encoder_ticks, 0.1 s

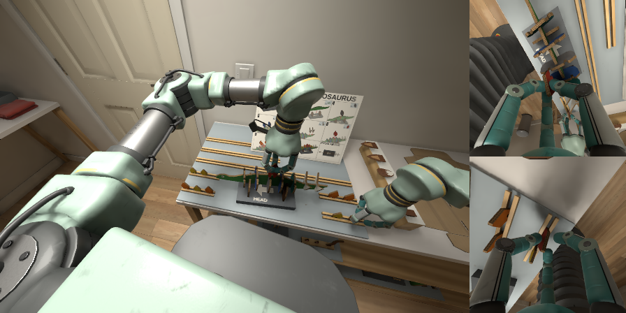R joints 94 58 -111 116 -122 86 27, 427 -298 60, 1 1 -100, -99 -13 -1, 24, tips 0 -20 146, 17 10 147, -17 10 146. L joints 92 16 -80 107 -125 123 63, 414 14 205, -5 -1 -100, 97 25 -5, 1, tips 0 11 145, 6 -5 144, -5 -5 143. Torso joints 353. Base. Camera 100 26 586, 62 23 -75, 35 -94 0
3118,2705,785,3371,663,3032,2353,24,0,-20,146,17,10,147,-17,10,146,3092,2235,1140,3270,624,3450,2770,1,0,11,145,6,-5,144,-5,-5,143,353,0,0,2048

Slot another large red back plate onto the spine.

3118,2702,786,3371,664,3033,2356,24,0,-19,146,18,10,147,-18,10,146,3091,2237,1140,3271,624,3449,2769,21,0,-16,125,-11,16,126,12,15,126,353,0,0,2048
